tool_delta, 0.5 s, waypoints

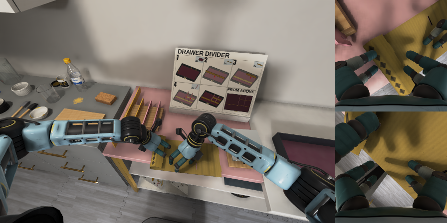R 57 593 238, -30 93 -20, 77 36 53, 65, tips 19 -41 125, 19 41 125, -19 41 125, -19 -40 125. L -31 583 309, 40 89 21, 74 -18 -64, 54, tips 19 35 118, 19 -35 117, -19 -36 118, -19 35 118. Base. Head 10 49. Camera 619, 0 75 66, 100 0 0

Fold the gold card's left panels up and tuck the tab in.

R499504510504499500512t500500500i500511500m500513501r500500500 L493494510521497525499t500501500i500499501m500500500r500500500 B500500500
